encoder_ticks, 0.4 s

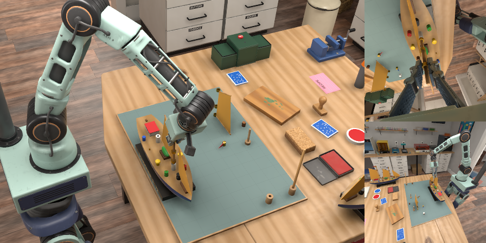R joints 16 19 -24 116 33 70 34, 370 -114 233, 3 49 -87, -100 5 -1, 14. Torso joints 444. Base. Camera -90 -999 1254, 35 64 -69, 89 -46 3
2233,2259,1772,3372,2424,2841,2436,14,444,0,0,2048

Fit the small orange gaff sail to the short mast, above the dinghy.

2236,2267,1774,3376,2430,2832,2426,0,444,0,0,2048
